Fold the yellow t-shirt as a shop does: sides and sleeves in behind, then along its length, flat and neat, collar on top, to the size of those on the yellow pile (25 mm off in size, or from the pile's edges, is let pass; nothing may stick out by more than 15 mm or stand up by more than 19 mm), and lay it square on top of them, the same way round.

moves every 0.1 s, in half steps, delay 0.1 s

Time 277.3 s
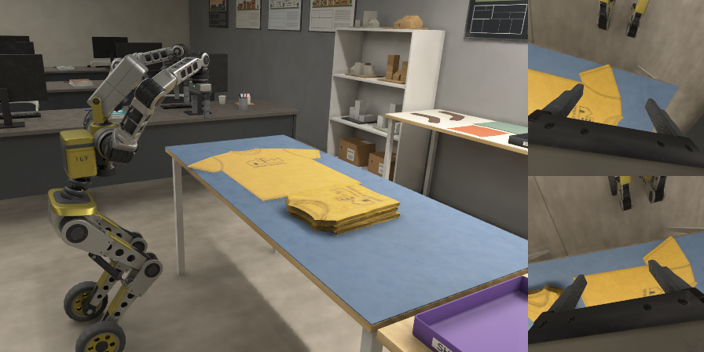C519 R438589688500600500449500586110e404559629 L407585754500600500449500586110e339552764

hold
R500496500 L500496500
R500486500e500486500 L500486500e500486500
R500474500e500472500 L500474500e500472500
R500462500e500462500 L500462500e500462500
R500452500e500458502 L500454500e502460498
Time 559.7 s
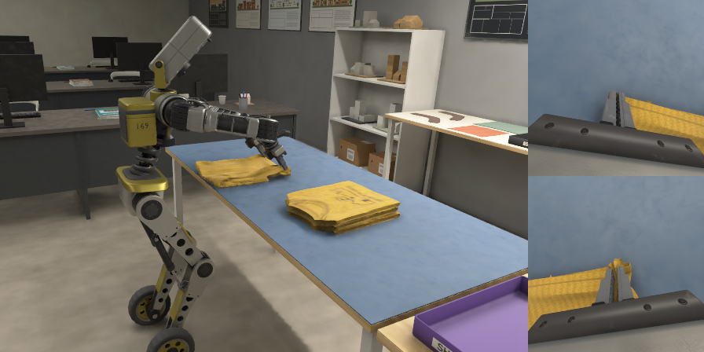C519 R527652720547584526548500412008e505590635 L505654772548584526548500412003e417601796

R481502490 L479502490 B511500500
R481500490 L481502490 B510500500
R483500490 L483500492 B510500500
R485500490 L485500492 B509500500
R487500493 L487500493 B508500500
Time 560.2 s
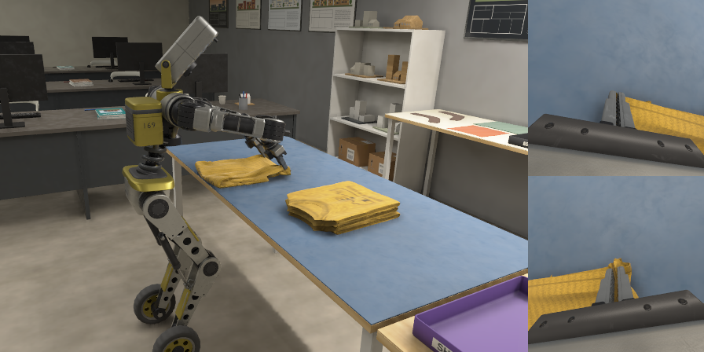C519 R528652720548584526548500412008e510590636 L505654772548584526548500412003e420601800

R488500495 L488500495 B506500500
R490500495 L490500497e498492504 B505500500
R492500495 L492500497 B504500500
hold
hold
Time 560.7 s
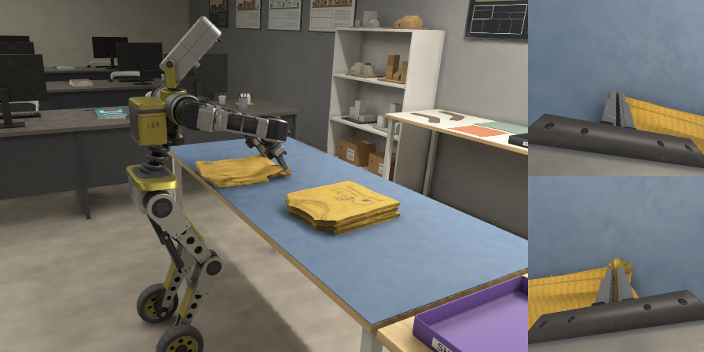C519 R528652720547584526548500412008e513590636 L505654772548584526548500412003e422601802

L498500500
hold
R500500500
hold
hold
R496490498 L496490498
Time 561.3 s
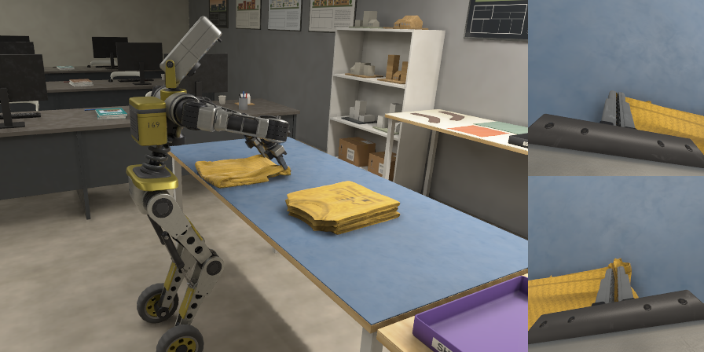C519 R528652720547584526548500412008e513590636 L505654772548584526548500412003e422601803

R490480495500500502500 L490480495500500502500
R487472493498500504500 L487472493498500504500
R485468492 L483468490
R481466490498500502500 L479466488500500504500
R475466487498502504500 L475468485497500506500
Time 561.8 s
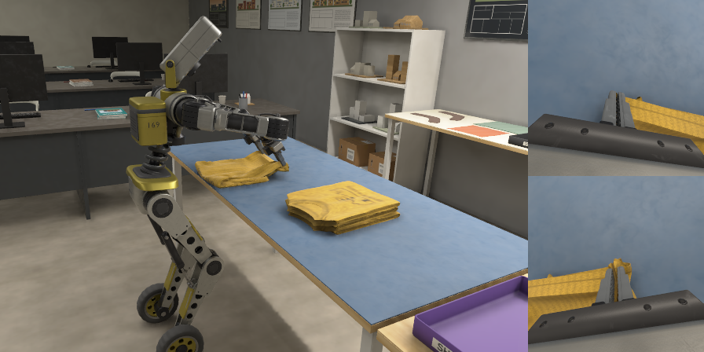C519 R525647719546585525548500412008e513588635 L502649771547585525548500412003e422598804

R471470485497502506500 L471470485
R467476484497500506500 L468476482498502504500
R464486482498500504500 L464486480497502506500
R460494480496500504500 L460494478497500506500
R456498475495500506500e501490492 L454498475497500506500
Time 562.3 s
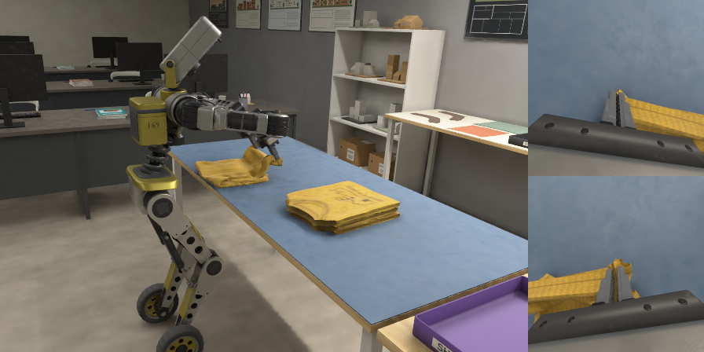C519 R517640715543587524547500412008e513585633 L494642766543587523547500412003e420596805

R453500473 L450500475497500506500e494496503
R452502475498500504500 L454500477497500506500
R458502477497500506500 L458502477497500506500
R468510482 L466510482
R475516487498500502500 L473516485500500502500
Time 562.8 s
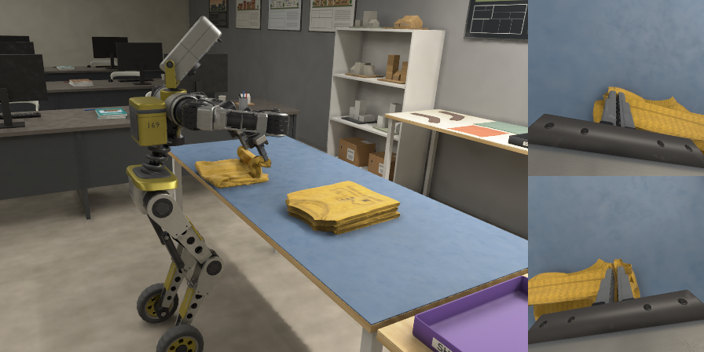C519 R504639708539590521548500412008e513583631 L481641759539590520547500412003e418596806

R479526490498500502500 L479526490500500502500
R483532490 L483532492
R487532493498500502500 L487532493500500502500
R490526495 L490526495
R496514498 L496514498
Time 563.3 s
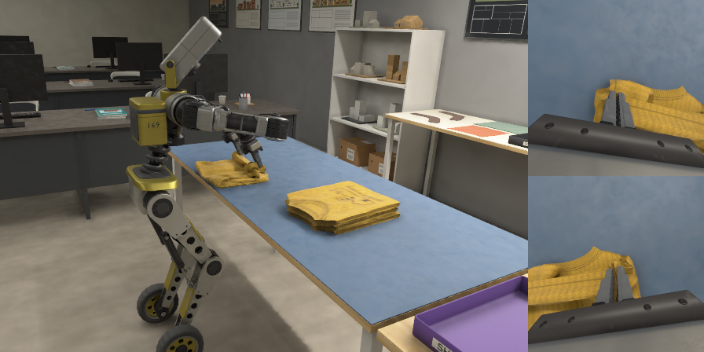C519 R499646705538590520547500412008e513588632 L476648756538590520547500412003e416600806

L500504500
R500500500
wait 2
R500506500 L498504500
R500512498 L498510500
R498516498 L496516498
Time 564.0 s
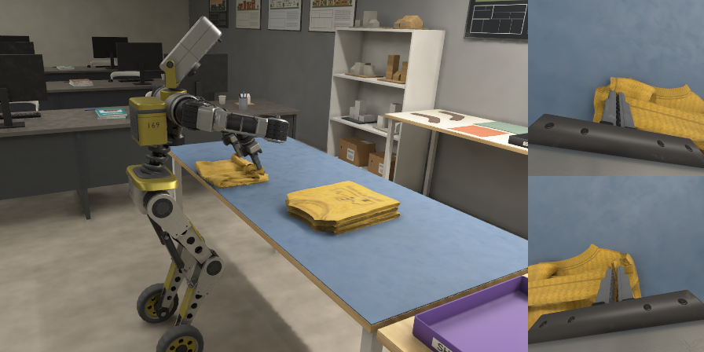C519 R498649705537591520547500412008e513589632 L475650756538590520547500412003e416601806

R498520498 L496518498
R498524500 L496520498
R500524500 L496520498
R498524500 L496520498
R498522498 L496520498
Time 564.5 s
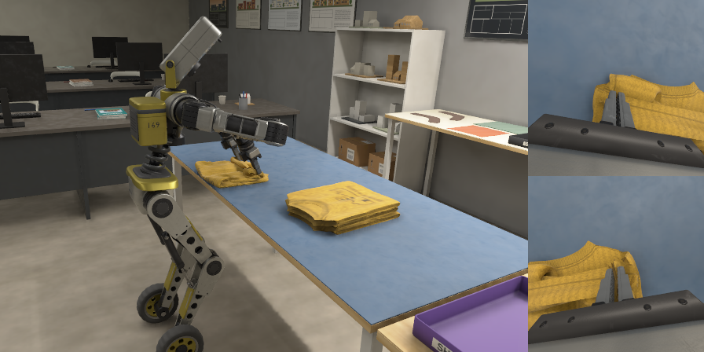C519 R498654705537591520547500412008e512592632 L474655755538590520547500412003e415603805

R498518498 L496518500
R500516498 L496514500
L496512500500500502500
hold
hold
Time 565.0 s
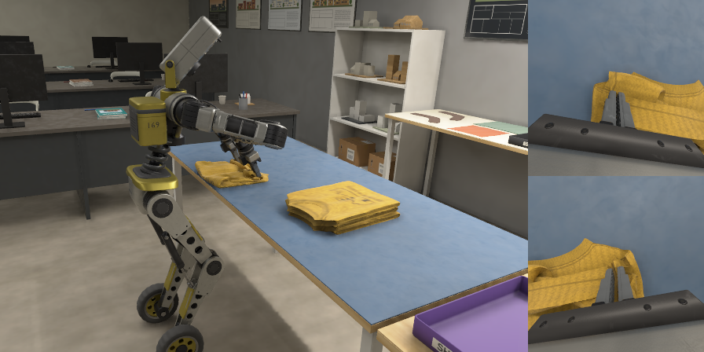C519 R498658705538590520548500412008e512595632 L474658755539590520547499412003e415605805

hold
R504506500 L502508504
R508506503 L507506507
R512506505 L511506509
R517504508500500502500 L515506510
R521502510 L521506512
R523502510 L523506514
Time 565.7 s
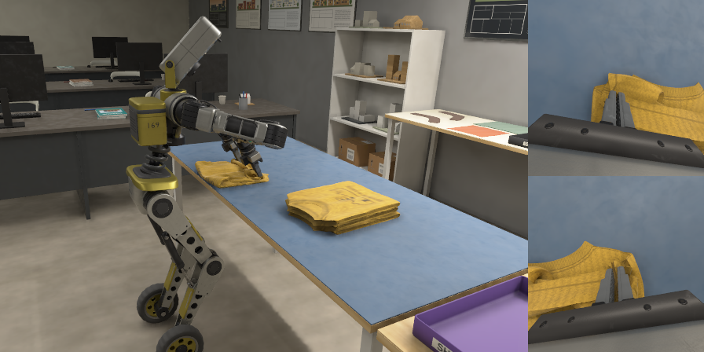C519 R500658706537591520548500412008e512594632 L476658756538591520547500412003e415605805

R519502510 L521504512
R517502508 L515502510e506490501
L510502505
hold
hold
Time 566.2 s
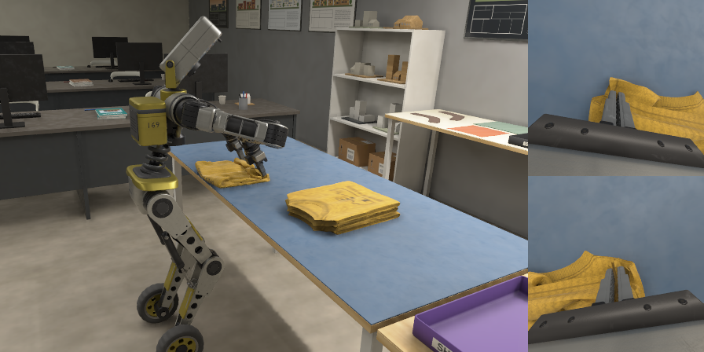C519 R504658708537591520547500412008e512594632 L480659758537591520547500412003e416603805

hold
R500490500 L500492502500500502500
R498480498498500502500e504482500 L498480500
R496472498498500504500 L496472498498500504500
R492466495498500504500 L496470498498500504500
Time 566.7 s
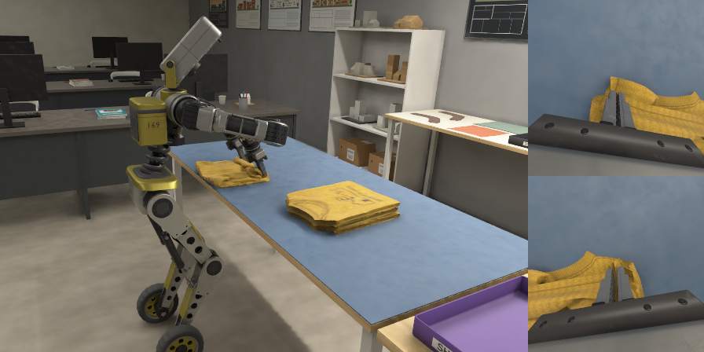C519 R504655708536591519547500412008e512592632 L480656758536591519547500412003e416602805

R488464495498500504500 L492466497497500506500
R487464493498500504500 L488466495497500506500
R483462490495500506500 L483464492497500508500
R477462488495500510500 L477464488495500510500
R469464485495500510500 L470468483495500510500
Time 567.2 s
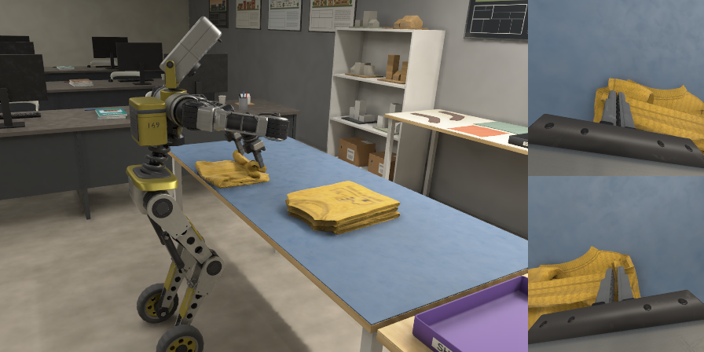C519 R500645706532593517547500412008e513587632 L477646757531594516547500412003e417598806

R464470480495500510500 L464474482495500510500
R462480480493500511500 L462484480495500510500
R462490480493500511500e502486500 L462494480495500512500
R462498480495500510500 L464500480497500512500
R464502480495500510500 L466502480497502510500
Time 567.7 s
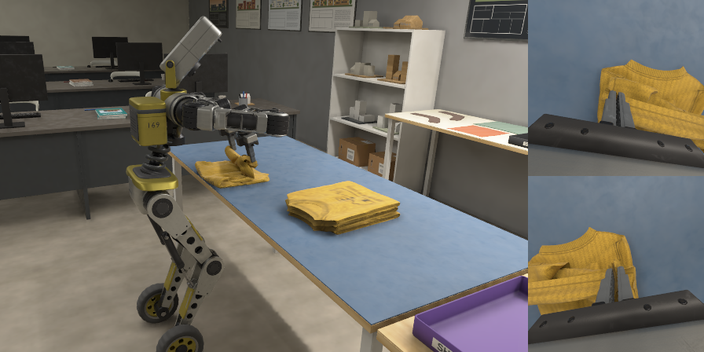C519 R490639701523597512548500412008e513583631 L467641751522597512548500412003e417596806

R466504480495500508500 L468504482495500508500
R470506483495500508500 L469504485495500506500
R473506487 L473506487497500506500
R479504490498500504500 L479506490497500506500
R489502493498500504500
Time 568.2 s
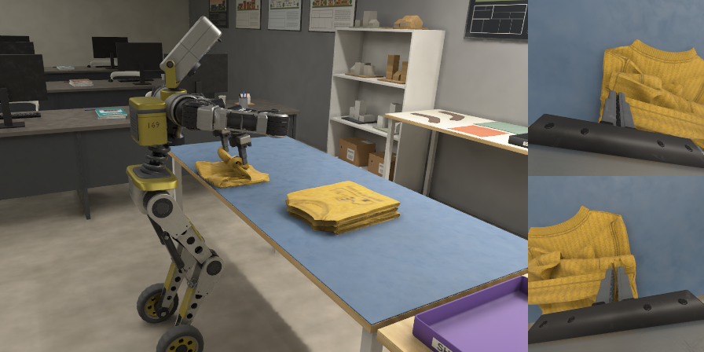C519 R482640696517598509548500412008e513584631 L459642747516598508547500412003e417597806

R496500498 L496500500
hold
L500500500
hold
B499500500
B494500500
B483500500
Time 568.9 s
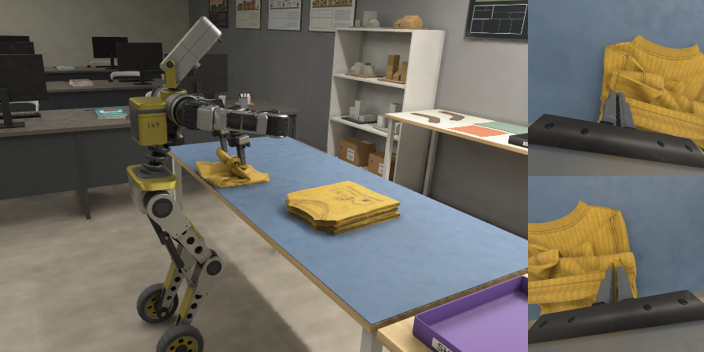C519 R481641695515599508547500412008e513584632 L458643746515599508547500412003e417598806

B470500500
B459500500
B450500500
B443500499
B438500499
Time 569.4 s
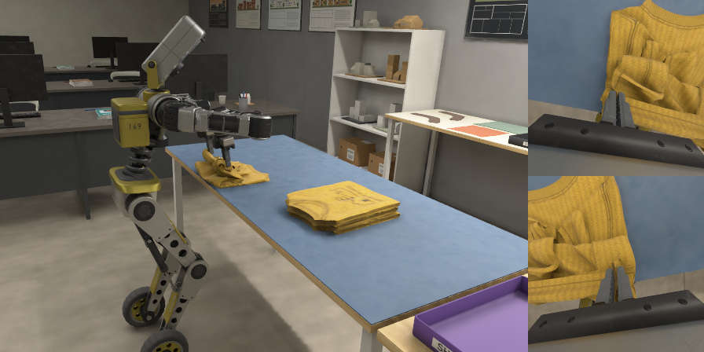C519 R463641686515599508547500412008e498584623 L440643737515599508547500412003e402598798

B436500500
B436500500
B439500500
B444500500
B451500500
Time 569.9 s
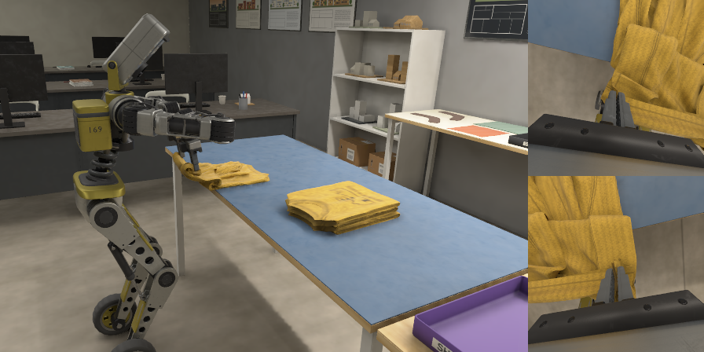C519 R432640669515599508547500412008e467584607 L409643720516598508547500412003e371598782

B460500499
B471500499
B483500500
hold
hold
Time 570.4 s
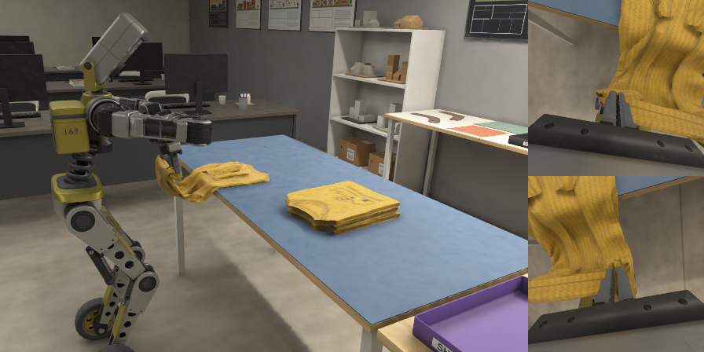C519 R417640661515598508547500412008e450584598 L394643712516598508547500412003e354598772

B500500500
hold
hold
hold
hold
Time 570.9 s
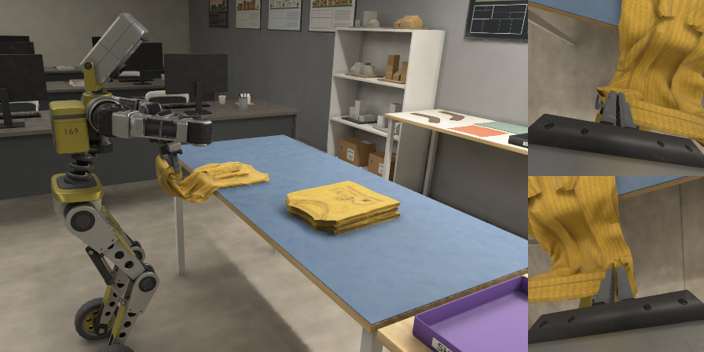C519 R417641662515599508547500412008e450584598 L394643713515599508547500412003e354598772

hold
hold
hold
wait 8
R504492502
R506484505
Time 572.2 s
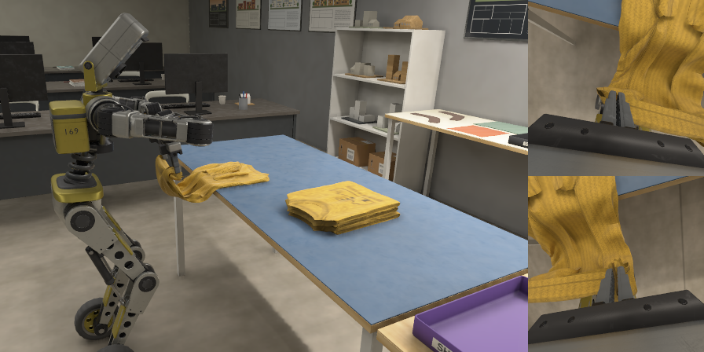C519 R417641661515599508547500412008e450584597 L394643713515599508547500412003e354598772

R509476507500500498500
R511472507 L500500500500500500522
R515466510502500498500
R515462510 L500500500500500500519
R515462510500500498500
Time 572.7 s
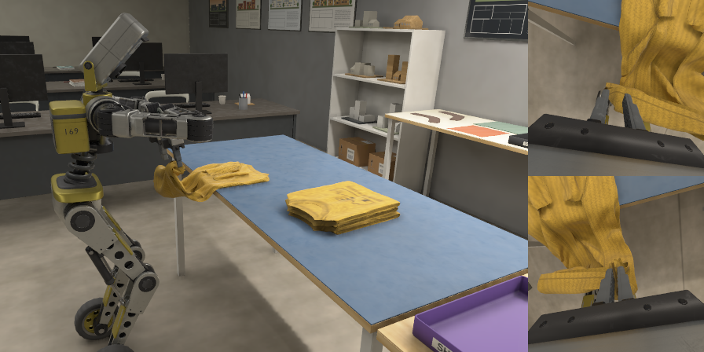C519 R420634663516598509547500412008e450581598 L394643713515599508547500412025e354598772

R515464510500500498500 L500498500
R515466510 L505490507
R513468507502500498500 L513480513502500498500
R509474507 L520472518502500496500
R508480505 L522470518
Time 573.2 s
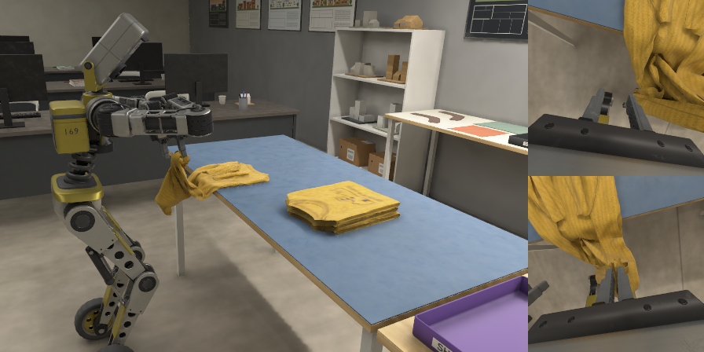C519 R424624666518598510547500412008e450576598 L396640714516598508547500412040e354596773

R504490504 L528476523502500498500
L531484525502500496500
R500500500 L537490526503500494500
L543496529503500494500
L549500531505500492500
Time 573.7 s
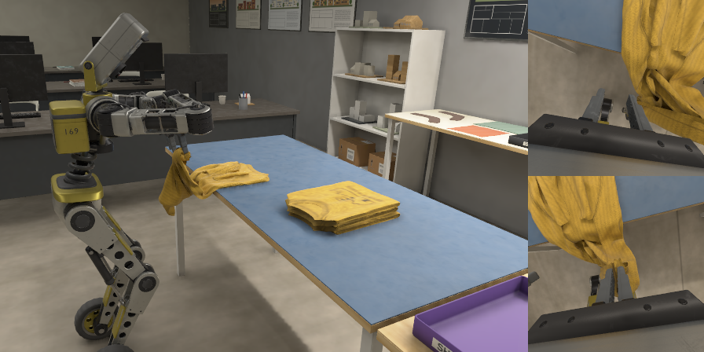C519 R425622667518598510547500412008e450574598 L404635720519598510547500412040e353593774

L555500534505500492500
L558500536503500492500
L562500539503500492500
L566502541505500490500
L568502541505500490500
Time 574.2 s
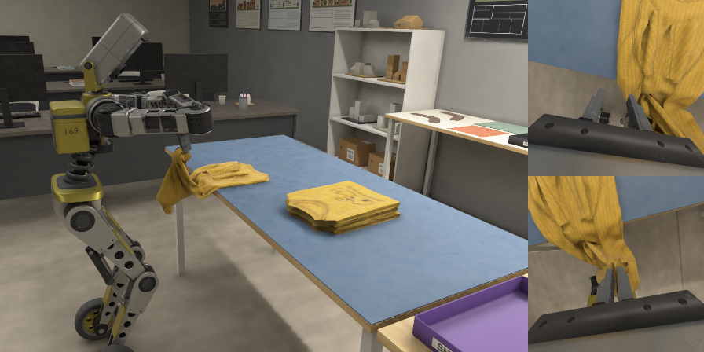C519 R425621667518598510547500412008e450574598 L419635730525596513547500412040e354592773

L568502541505500490500
L568500541505500490500
L570502542505500490500
L570506542505500490500e523494488
L568510541505500492500
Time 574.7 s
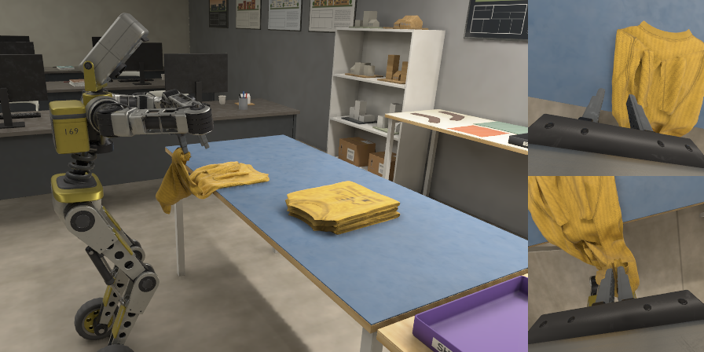C519 R425621667518598510547500412008e450574598 L438635741533593517547500412040e359593771

L570514540503500492500
L568520539503500490500
L564526539505500492500
L559530534505500492500
L553530530503500492500
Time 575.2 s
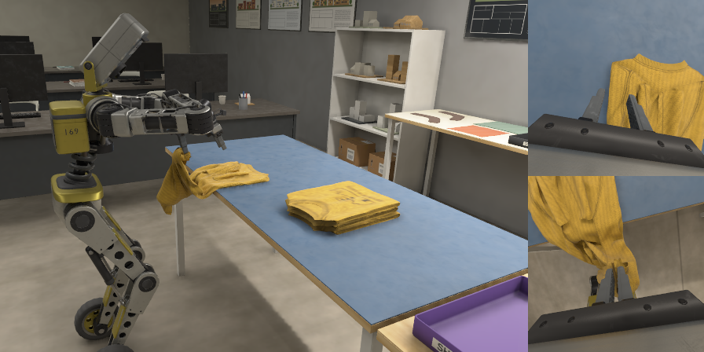C519 R425621667518598510547500412008e450574598 L456640753539590521547500412040e367593766

L544530525503500492500
L538530520503500492500
L529534515
L521536512502498498500
L517536508
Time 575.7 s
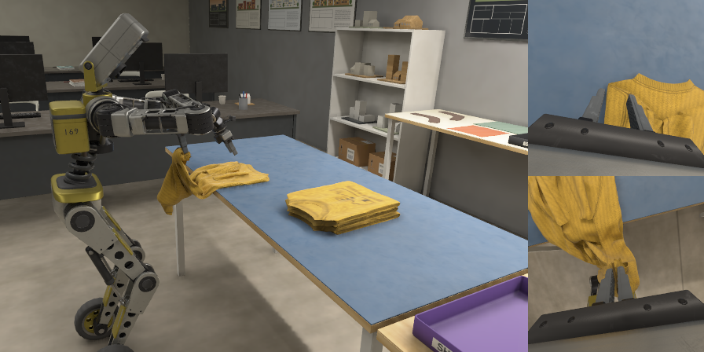C519 R425622667518598510547500412008e450574598 L468649760543587523547500412040e373597760

L513538505
L510538505
L508532503
L504526502
L500520500
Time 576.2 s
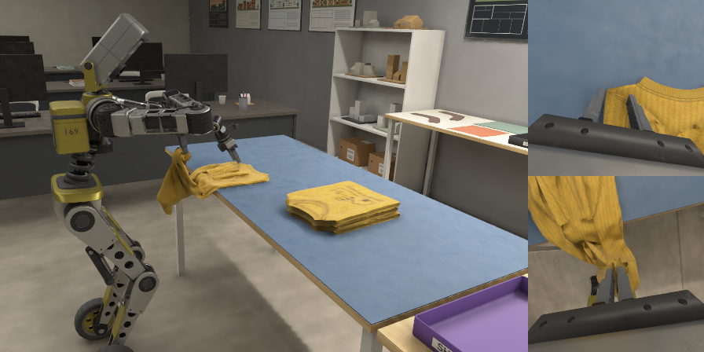C519 R425622667518598510547500412008e450574598 L471658761544587524548500412040e376601755

L500512500
L500504500
hold
hold
L500506500500500500494
L500506500500500500488
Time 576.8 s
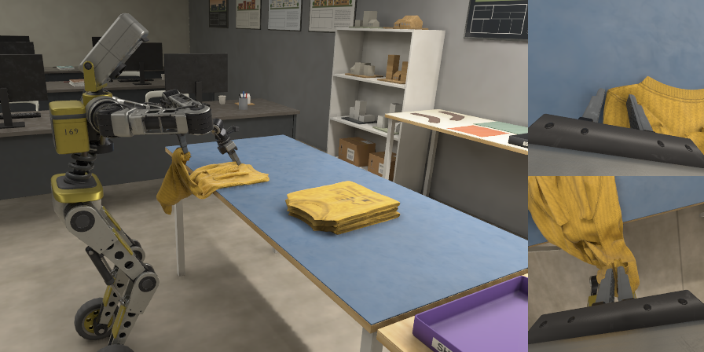C519 R425622667518598510547500412008e450574598 L471661761544587524548500412040e376602755

hold
L498506502500500502492
hold
hold
L498506504502500502494
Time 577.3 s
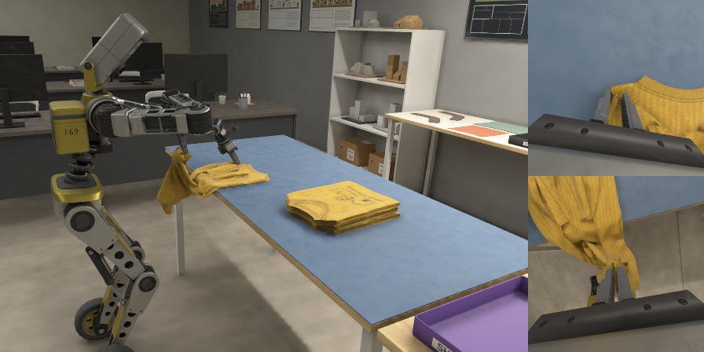C519 R425622667518598510547500412008e450574598 L472661761544587523547499412020e376602755

hold
hold
L498506504500500500493
L498506504500500500493
hold
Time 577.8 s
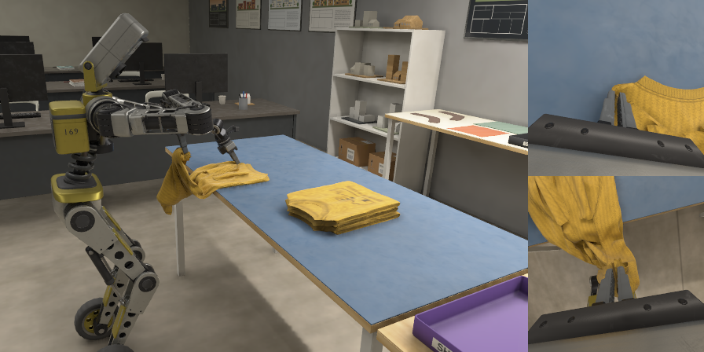C519 R425621667518598510547500412008e450574598 L471661761545586523547499412007e376602755

hold
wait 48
R502514498
R502528496
R503540492
R503548492500500498500
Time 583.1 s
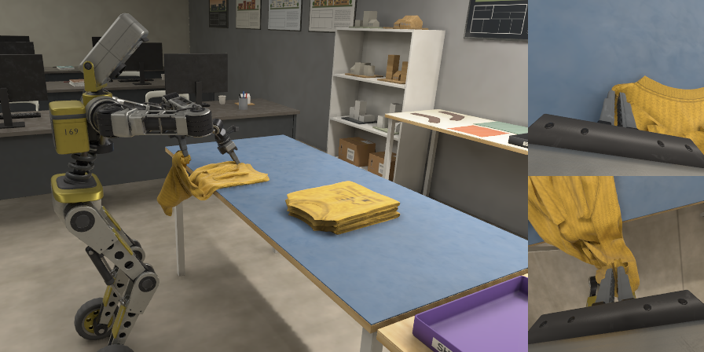C519 R425626666518598510547500412008e450576598 L472661761545586523547500412007e376602755

R503558492e497524488 Le500502498
R503562490502500498500
R503566488
R503568488
R505566490500500498500
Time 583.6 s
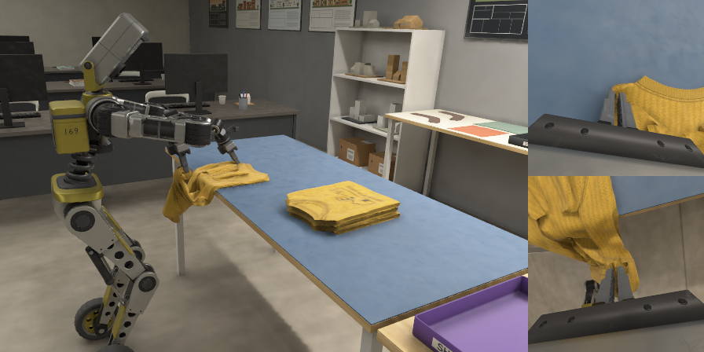C519 R426642663519597511547500412008e449584594 L471661761545586523547500412007e376602755

R505564490
R503558490
R503552490
R503542494502500498500e494516495
R500534496502500498533
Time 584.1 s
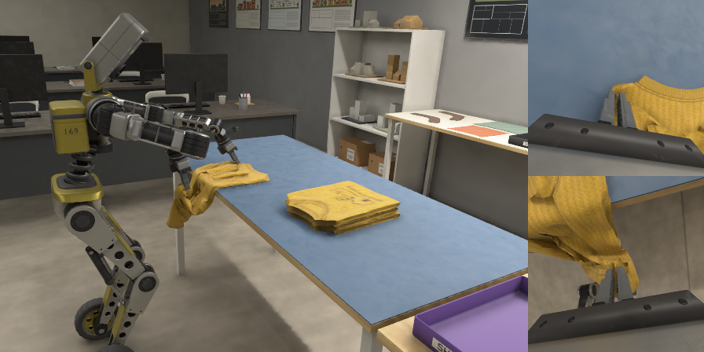C519 R427658661521597511547500412008e447593591 L471661761545586523547500412007e376602755

R500518498
hold
hold
R500498500
R502484498
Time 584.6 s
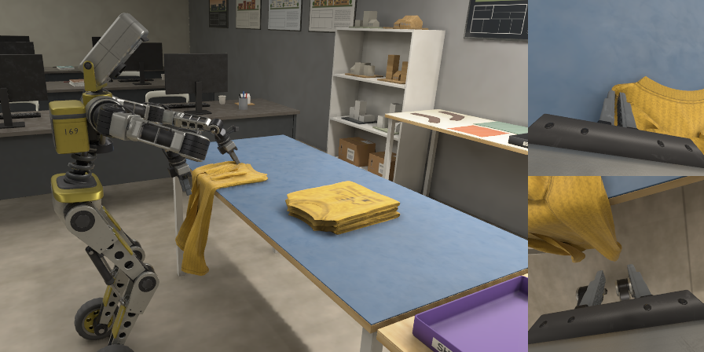C519 R427662660521597512547501412041e447595590 L471661761545586523547500412007e376602755

R504466498
R506454501
R506450501
R508448501500500498500
R512448503
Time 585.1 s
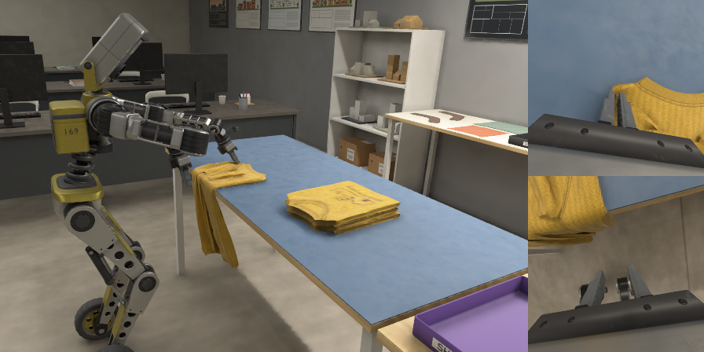C519 R428651660521597512547501412041e447590589 L471661761545586523547500412007e376602755

R513454505
R517464506500500498500e502472498
R525474511502500496500
R535482516502500496500
R548488525503500494500
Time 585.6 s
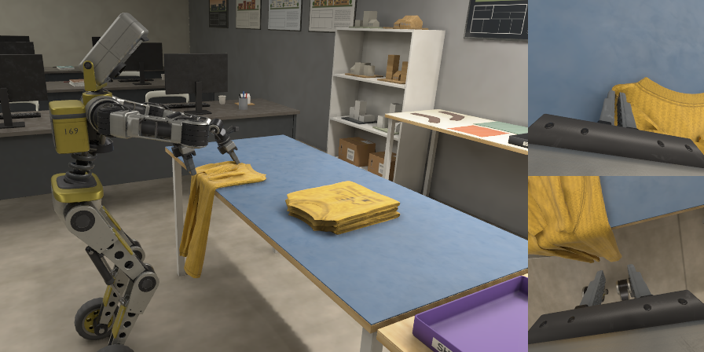C519 R433640662524596513547500412041e448583588 L471661761545586523547500412007e376602755

R559490532503500494500
R570490540503500492500
R578490544505500492500
R585492547505500492500
R587494549503500492500e507496529
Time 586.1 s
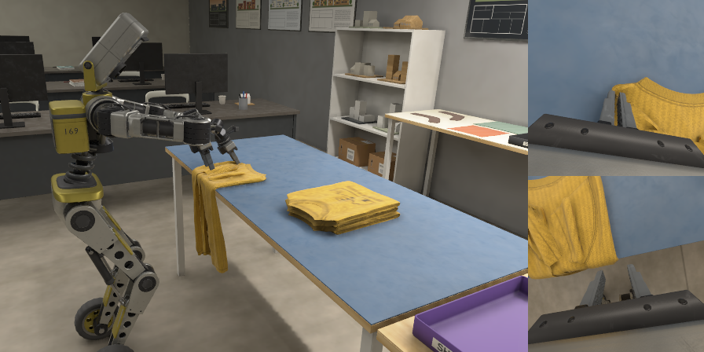C519 R451637672529594516547500412041e449583592 L471661761545586523547500412007e376602755

R585496549503500492500e507496533
R582496547505500492500e506494537
R578500542505500492500 Le502500500
R574504542505500492500
R570510542505500490500
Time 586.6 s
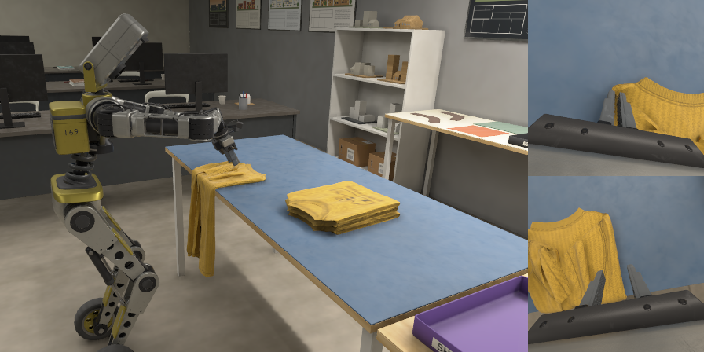C519 R474636684535592519547500412041e450581601 L471661761545586523547500412006e376602755

R566516539505500492500 L500506500500500502495
R564518537505500492500
R561518535505500492500
R555520532503500492500
R549522527503500492500
